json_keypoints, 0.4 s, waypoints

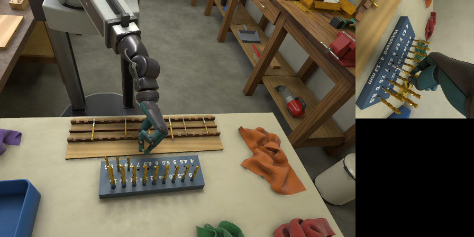R 657 187 929, 56 -54 -62, 59 79 -16, 0, tips 21 44 122, 21 61 122, 6 29 74, -9 26 81, -17 28 71. Base. Camera 988 141 1468, -61 24 -75, 19 97 15
{"arm": {"points": [589.2, 251.9, 1003.8, 650.8, 178.8, 930.6, 662.5, 194.7, 927.3], "thumb": [20.6, 43.5, 121.6], "index": [21.3, 61.0, 122.5], "middle": [5.6, 28.7, 74.4], "ring": [-8.5, 26.2, 80.7], "little": [-16.8, 28.2, 71.0]}, "base": [0.0, 0.0, 0.000]}

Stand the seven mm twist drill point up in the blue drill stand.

{"arm": {"points": [592.1, 269.2, 975.9, 660.8, 180.7, 931.8, 674.9, 194.8, 930.0], "thumb": [21.6, 51.8, 118.5], "index": [20.9, 55.7, 121.7], "middle": [5.6, 28.6, 74.2], "ring": [-8.6, 25.9, 80.5], "little": [-16.5, 28.3, 71.5]}, "base": [-0.1, 0.1, 0.000]}
